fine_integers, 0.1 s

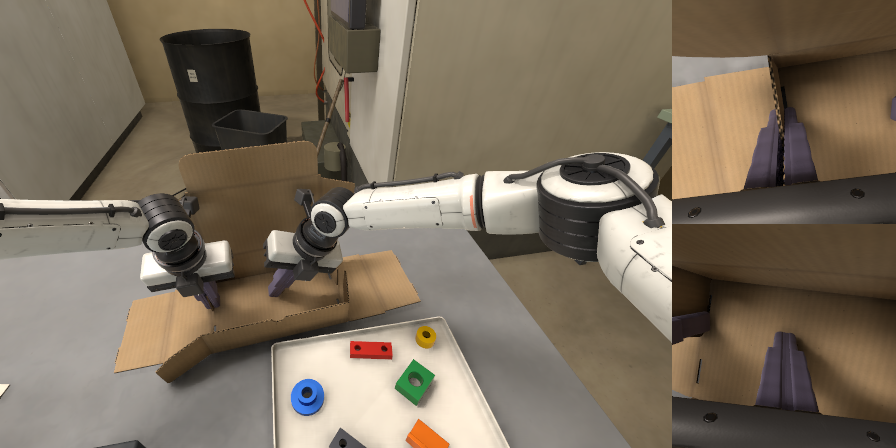R 581 34 18, 22 45 -87, 12 -89 -43, 0. L 575 158 18, 26 2 -97, 8 -100 0, 3. Base. Head -10 40. Camera 149 -15 535, 76 -13 -64, -17 -98 0
58129,3447,1752,-26610,-924,-3309,0,57520,15763,1766,-31022,-1186,-4044,309,0,0,0,-1752,6964

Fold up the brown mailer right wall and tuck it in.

58082,3259,365,-26766,-945,-3164,0,57723,15750,589,-31174,-1046,-2660,360,-4,-1,-1,-1737,6948
